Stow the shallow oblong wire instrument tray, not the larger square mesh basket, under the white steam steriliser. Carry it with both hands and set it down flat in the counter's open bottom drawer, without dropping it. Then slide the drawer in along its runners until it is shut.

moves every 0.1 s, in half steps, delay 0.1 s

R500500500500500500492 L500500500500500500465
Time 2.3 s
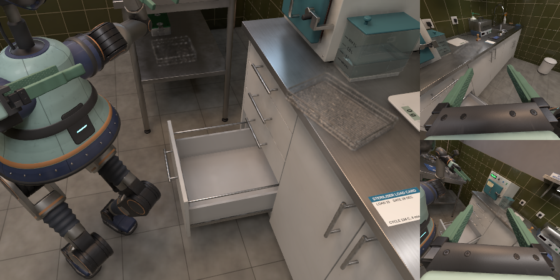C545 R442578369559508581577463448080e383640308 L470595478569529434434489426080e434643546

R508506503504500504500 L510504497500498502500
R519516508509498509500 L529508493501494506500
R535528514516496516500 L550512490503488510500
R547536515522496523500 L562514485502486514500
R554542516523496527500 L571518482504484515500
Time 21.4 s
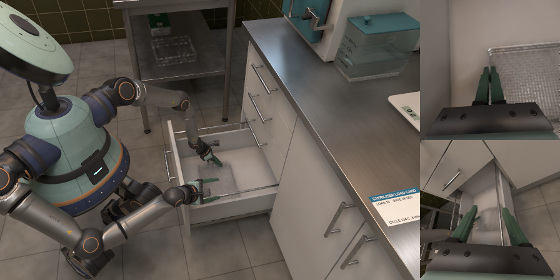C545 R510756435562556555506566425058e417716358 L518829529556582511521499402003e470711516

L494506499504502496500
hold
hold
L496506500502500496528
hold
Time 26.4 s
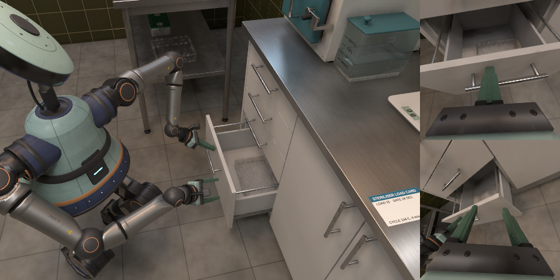C545 R510756435562556555506566425058e417716358 L510776509577562512515500401000e463678537

L598498524501492494500
L598500524503494492500
L596500523503494494500
L592500523501492494500
L590500523501492494500
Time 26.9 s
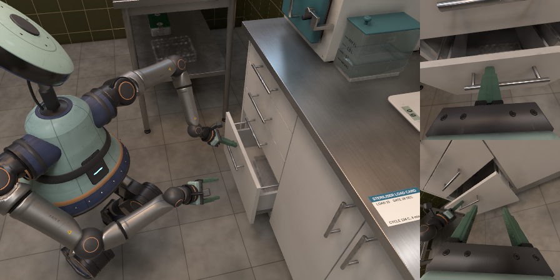C545 R510756435562556555506566425058e417716358 L536776515579558518522500402000e466681535

L584500520502494496500
L570500518502496496500
L555500514500496496500
L537500508
L528500505500498498500
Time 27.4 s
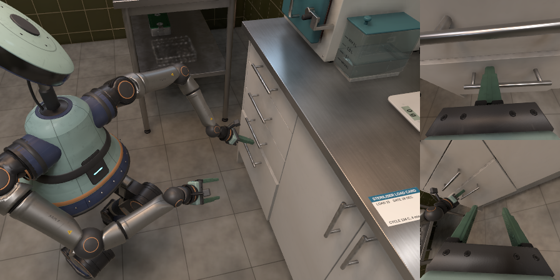C545 R510756435562556555506566425058e417716358 L556776520581555522527500404000e470687530

L520502504
L522502505
L524502505
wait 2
L504496500500500498540
L482488496500500498540
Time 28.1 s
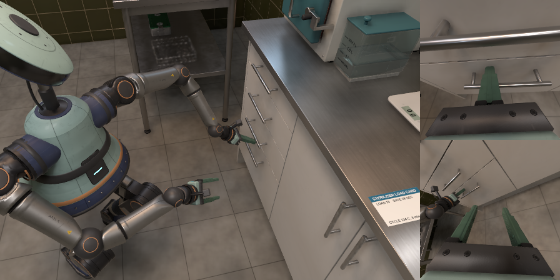C545 R510755435562556555506566425058e417716358 L557776520581555523527500404000e471688529

L455480487500500498540
L431480484500500500540
L428478481500500500540
L431480484
L445484488
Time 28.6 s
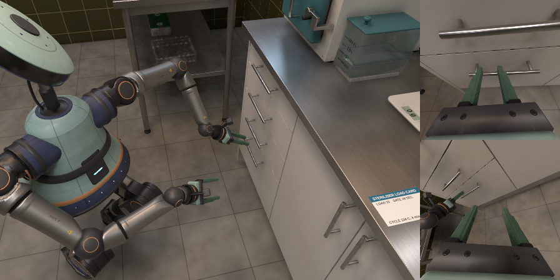C545 R510756435562556555506566425058e417716358 L545771517581554523527500404038e467682534

L459488491
L480494496
hold
hold
hold
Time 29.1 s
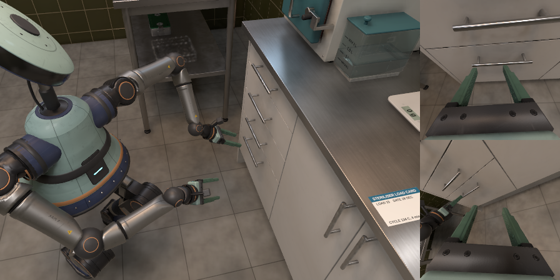C545 R510756435562556555506566425058e417716358 L536768515581554523528500404060e465678536

hold
hold
hold
hold
hold
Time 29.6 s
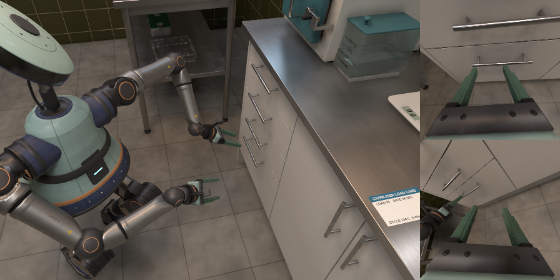C545 R510756435562556555506566425058e417716358 L536768515581554523528500404060e465678536

hold
hold
hold
hold
hold
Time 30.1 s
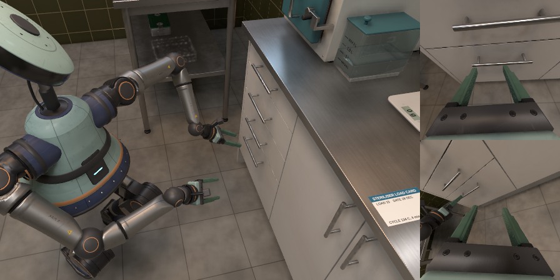C545 R510756435562556555506566425058e417716358 L536768515581554523528500404060e465678536

done
